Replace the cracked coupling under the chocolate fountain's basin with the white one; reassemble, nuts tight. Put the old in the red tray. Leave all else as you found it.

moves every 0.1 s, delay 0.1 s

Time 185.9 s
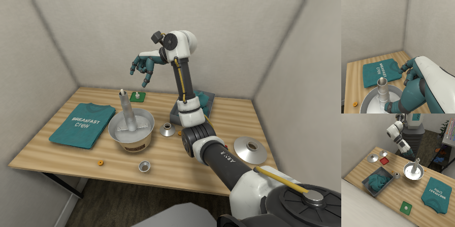C546 R469581380449581471436487576050t515502624i515591625m507543574r490540566l479539560e524599319 E477546

R496538503494505503500
R495546504492506504500
R495550504492506505500
R495552505492506505500
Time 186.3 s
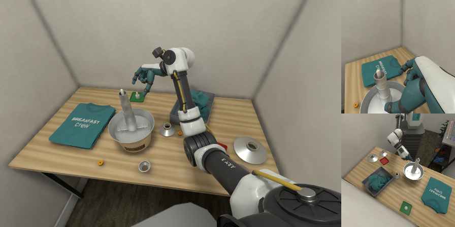C546 R468595382444576468441491580050t515502624i515591625m507543574r490540566l479539560e526606314 E477546

R495552505492507505500
R495550504492507504500
R496544503493506504500
R497533502495504503500
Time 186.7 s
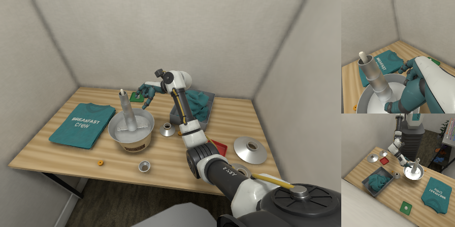C546 R465616384436568464449497586050t515502624i515591625m507543574r490540566l479539560e528613308 E477546

R498521501497503502500
R499509500
hold
hold
